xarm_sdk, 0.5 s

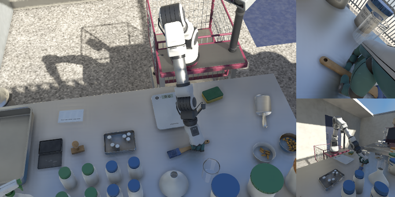R 888 -162 897, 0 -1 -100, 98 21 -1, 4, tips 18 33 106, 19 59 108, 6 44 70, -10 40 61. Camera 1644 -415 2253, -62 4 -78, 12 99 -5
arm.set_servo_cartesian([888.2, -161.9, 897.3, -179.7, 0.4, 101.9])
arm.set_gripper_position(32)
arm.move_thumb(18.0, 32.5, 106.2)
arm.move_index(19.1, 58.7, 108.0)
arm.move_middle(6.2, 43.6, 69.6)
arm.move_ring(-10.1, 40.5, 61.3)

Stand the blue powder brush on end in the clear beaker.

arm.set_servo_cartesian([888.1, -161.1, 936.5, -179.7, 0.4, 101.9])
arm.set_gripper_position(0)
arm.move_thumb(18.6, 40.0, 102.8)
arm.move_index(20.1, 50.7, 103.0)
arm.move_middle(6.2, 43.6, 64.7)
arm.move_ring(-10.1, 41.8, 56.3)
